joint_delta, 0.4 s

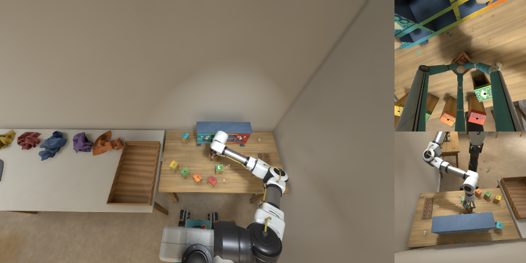R joints 56 32 -78 98 56 -81 -157, 584 -89 910, 11 6 -99, -74 -66 -12, 16, tips 0 -13 198, 13 8 199, -13 7 199. Torso joints 528. Base. Camera 46 -2 2040, 54 4 -84, 8 -100 0

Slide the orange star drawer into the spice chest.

R502501502504502496501485t500518493i476485489m525486488 B500500500
